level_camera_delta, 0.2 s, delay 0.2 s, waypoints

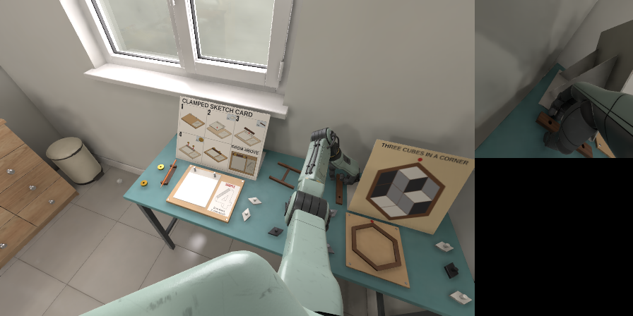R 463 730 534, 7 100 -2, 94 -8 -33, 35, tips 18 30 148, 31 83 150, 8 84 150, -13 49 80. Base. Head 68 48. Camera 1500, 0 74 67, 100 0 0

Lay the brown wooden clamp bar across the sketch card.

R500504499499500501502t503498501m500500500r500500500 B501500500
